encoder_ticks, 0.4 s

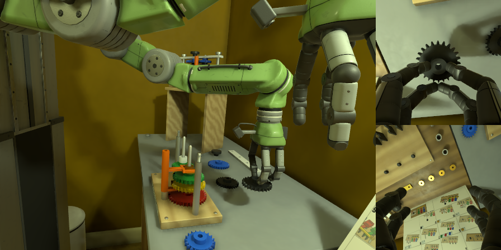R joints 15 -19 88 52 68 -156 -26, 486 -306 298, 9 -2 -100, 21 98 0, 100, tips 18 -58 146, 18 58 146, -18 58 146, -18 -58 146. L joints -25 8 47 38 35 -110 -26, 537 -9 99, 4 0 -100, -7 100 -1, 21, tips 18 18 146, 18 -19 146, -18 -6 142, -18 6 142. Torso joints 822. Base. Camera 320 -546 335, 1 98 -20, 100 0 5
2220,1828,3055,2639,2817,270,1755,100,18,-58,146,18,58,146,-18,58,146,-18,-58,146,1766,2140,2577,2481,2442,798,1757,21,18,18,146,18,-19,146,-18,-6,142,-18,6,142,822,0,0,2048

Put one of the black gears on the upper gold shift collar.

2219,1830,3037,2652,2808,279,1747,100,18,-58,146,18,58,147,-18,58,147,-18,-57,147,1726,1895,2800,2657,2584,551,1937,7,18,6,142,18,-1,139,-18,-1,140,-18,0,140,827,0,0,2048
